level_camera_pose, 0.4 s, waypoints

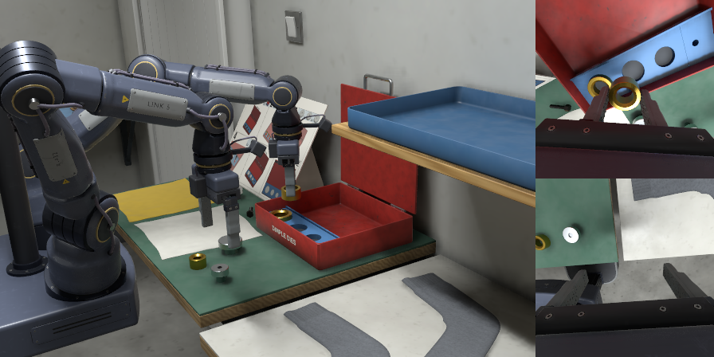R -121 493 1163, 0 100 0, 47 0 -88, 110. L 20 533 1491, 0 100 1, -5 1 -100, 44. Base. Camera 1514, -2 32 95, 100 6 0
R470623541500600500547500412110 L505633623500600501495501400044 B500500500

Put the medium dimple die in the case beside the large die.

L507640618500600501496501400034
